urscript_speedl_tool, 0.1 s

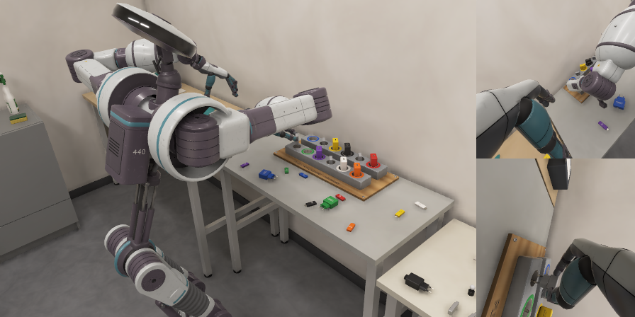R 180 894 1741, 84 52 -12, 13 2 99, 17, tips 24 31 153, 23 81 155, 9 56 78. L -142 683 1771, 0 100 0, -92 0 -38, 119, tips 22 14 152, 30 -130 154, 6 -130 154. Base. Camera 1008, -5 50 87, 100 9 0

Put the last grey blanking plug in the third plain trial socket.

speedl(in_tool([0.044, 0.000, 0.037, -0.01, 0.13, -0.01]), a=5) # right
rq_move(250) # right
set_thumb([0.000, 0.000, 0.000]) # right
set_index([0.000, 0.000, 0.000]) # right
set_middle([0.000, 0.000, 0.000]) # right
speedl(in_tool([0.000, 0.000, 0.000, 0.00, 0.00, 0.00]), a=5) # left
rq_move(0) # left
set_thumb([0.000, 0.000, 0.000]) # left
set_index([0.000, 0.000, 0.000]) # left
set_middle([0.000, 0.000, 0.000]) # left
set_base([0.000, 0.000, 0.00])
